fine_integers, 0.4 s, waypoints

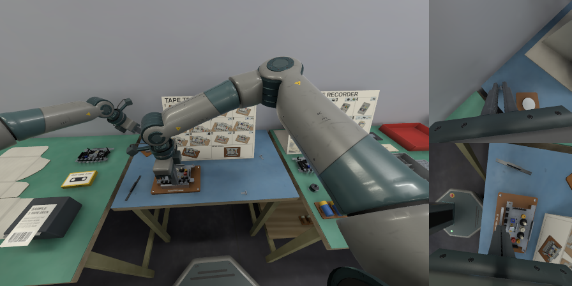R 443 129 60, 0 0 -100, 100 -1 0, 1. L 754 327 39, 37 -28 -88, -61 -79 0, 13. Base. Camera 138 -3 558, 71 -5 -70, -7 -100 0
44344,12890,6021,22365,22050,-25,82,75431,32736,3927,27529,-9350,6860,1324,0,0,0

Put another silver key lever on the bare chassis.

44342,12884,5538,22355,22048,-15,0,75435,32722,3934,27536,-9355,6858,1324,-4,-1,-2
